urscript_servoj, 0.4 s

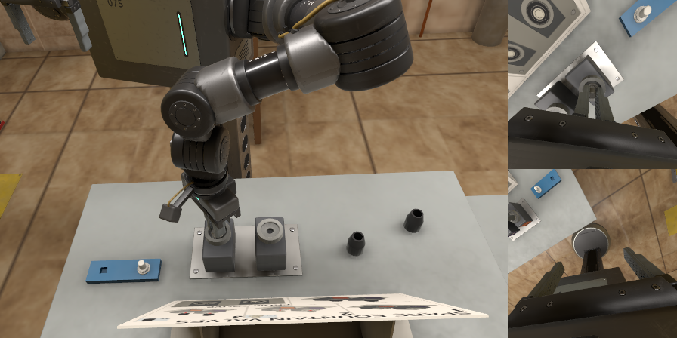R joints 154 18 -98 126 -56 55 -149, 299 -90 1218, 0 0 -100, 0 -100 0, 110. L joints 116 33 -120 124 -66 10 141, 444 238 950, 0 0 -100, -59 -81 0, 12. Torso joints 707. Base. Camera 840 451 1581, -65 -22 -73, -27 96 -4
servoj([2.6837, 0.3218, -1.7128, 2.1983, -0.9776, 0.9545, -2.6035]) # right
rq_move(0) # right
servoj([2.0223, 0.5837, -2.0901, 2.1669, -1.1542, 0.1678, 2.4632]) # left
rq_move(228) # left
set_torso([0.707])
set_base([0.000, 0.000, 0.0000])

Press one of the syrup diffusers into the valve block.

servoj([2.6858, 0.3247, -1.7104, 2.2014, -0.9771, 0.9560, -2.6008]) # right
servoj([2.0315, 0.5853, -2.0826, 2.1703, -1.1608, 0.1808, 2.4660]) # left
rq_move(255) # left
set_base([0.000, 0.000, -0.0001])
